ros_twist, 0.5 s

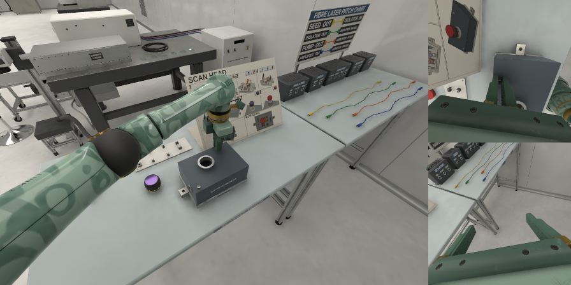R 430 -566 188, 72 -26 -65, -34 -94 0, 110. L 581 24 99, 2 1 -100, -90 -44 -2, 9. Base. Camera 142 5 532, 72 5 -69, 7 -100 0

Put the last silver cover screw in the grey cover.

right_twist: {linear: {x: 0.000, y: 0.000, z: 0.000}, angular: {x: 0.00, y: 0.00, z: 0.00}}
right_gripper: {position: 0.110}
left_twist: {linear: {x: -0.008, y: -0.002, z: -0.001}, angular: {x: 0.00, y: 0.00, z: 0.00}}
left_gripper: {position: 0.000}
cmd_vel: {linear: {x: 0.000, y: 0.000}, angular: {z: 0.000}}
